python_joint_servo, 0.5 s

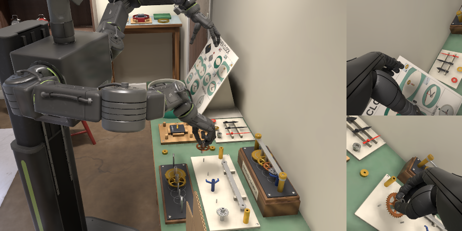R joints 98 15 -109 110 52 -62 84, 473 67 96, 0 0 -100, 91 42 0, 4, tips 14 32 104, 20 48 104, 5 49 106, -8 34 52, -18 34 46. L joints 46 117 -28 121 106 -62 18, 380 425 313, 0 0 -100, -100 0 0, 81, tips 13 10 103, 18 -89 104, 3 -90 105, -11 -90 102, -24 -88 86. Torso joints 693. Base. Camera 674 -824 694, -28 83 -48, 95 32 0
right.servo_j([1.713, 0.265, -1.910, 1.911, 0.913, -1.078, 1.466])
right.gripper.move(0.004)
right.move_thumb(0.014, 0.032, 0.104)
right.move_index(0.020, 0.048, 0.104)
right.move_middle(0.005, 0.049, 0.106)
right.move_ring(-0.008, 0.034, 0.052)
right.move_little(-0.018, 0.034, 0.046)
left.servo_j([0.798, 2.038, -0.486, 2.109, 1.846, -1.084, 0.319])
left.gripper.move(0.081)
left.move_thumb(0.013, 0.010, 0.103)
left.move_index(0.018, -0.089, 0.104)
left.move_middle(0.003, -0.090, 0.105)
left.move_ring(-0.011, -0.090, 0.102)
left.move_little(-0.024, -0.088, 0.086)
torso.move(0.693)
base.move(0.000, 0.000, 0.000)

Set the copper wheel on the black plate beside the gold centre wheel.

right.servo_j([1.789, 0.654, -1.986, 2.210, 0.868, -1.024, 1.384])
right.gripper.move(0.000)
right.move_thumb(0.013, 0.035, 0.103)
right.move_middle(0.005, 0.047, 0.104)
left.servo_j([0.802, 2.040, -0.501, 2.114, 1.841, -1.074, 0.319])
torso.move(0.696)
